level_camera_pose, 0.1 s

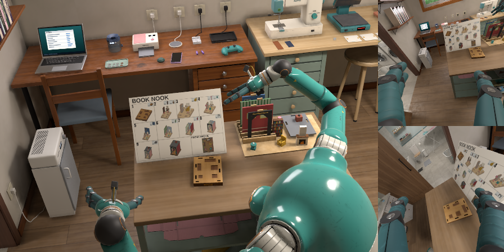R 98 932 1436, -87 49 -5, 18 41 89, 126, tips 0 -75 146, 12 74 147, -12 74 147. L -278 881 874, -16 43 89, 96 26 4, 126, tips 0 75 145, 12 -74 147, -12 -74 147. Base. Camera 2152, -4 59 80, 100 7 0
R525733609413549495518541589126t500500500i500500500m500500500 L431720469484543589596526504126t500500500i500500500m500500500 B500500500

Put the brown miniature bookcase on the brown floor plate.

R525733609413549496519541589126t500504500i500496500m500496500
